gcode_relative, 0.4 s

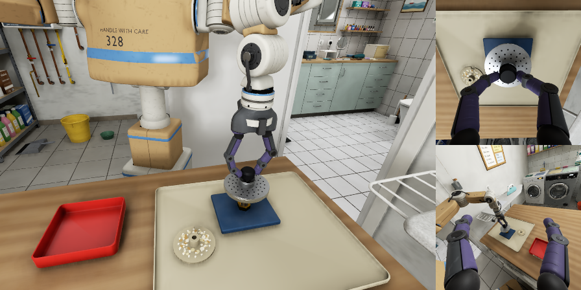R 366 -10 508, 43 88 -21, 83 -47 -31, 126, tips 0 -74 146, 0 74 147. L 428 415 124, 0 0 -100, -43 90 0, 26, tips 0 21 146, 0 -22 146. Base. Camera 830 407 398, -87 -13 -47, -17 99 3

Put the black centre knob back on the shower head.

T2 G91 G1 X-0.4 Y-0.7 Z-3.2 A0.0 B0.0 C0.0 S11.1
T2 M100 (thumb) 0.0 -3.8 -2.4
T2 M100 (index) 0.0 5.5 -2.3
